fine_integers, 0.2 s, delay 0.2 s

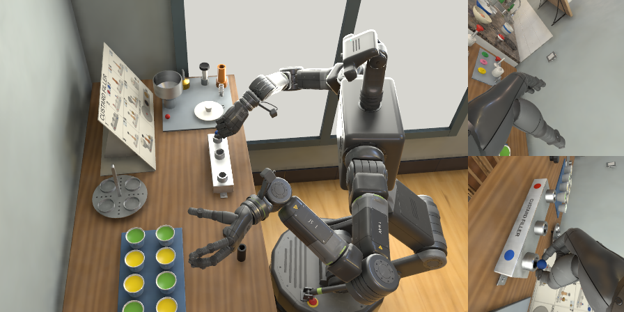R 501 -82 80, 73 -8 -68, 11 99 0, 10, tips 16 29 125, 15 63 126, 7 45 65, -10 42 57, -22 41 52. L 475 559 399, 98 19 2, 19 -98 3, 96, tips 15 12 123, 21 -106 124, 4 -106 125, -13 -107 122, -28 -104 102. Base. Camera 342 1149 1302, 6 -68 -73, -99 -10 1
50132,-8210,8046,1232,23215,-557,1024,1577,2852,12466,1534,6266,12615,654,4486,6454,-967,4221,5734,-2182,4135,5201,47522,55906,39931,-21108,-2267,-21582,9600,1509,1199,12309,2111,-10566,12424,399,-10619,12530,-1253,-10689,12154,-2813,-10437,10222,0,0,0

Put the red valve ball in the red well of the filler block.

54180,-10526,11956,3675,22978,-1598,2010,1467,2265,12466,1534,7066,12515,659,4493,7106,-966,4020,6365,-2076,3832,5658,47515,55917,39938,-21091,-2263,-21596,9600,1502,1195,12310,2112,-10563,12425,398,-10616,12531,-1257,-10692,12153,-2816,-10435,10224,-13,-21,-1
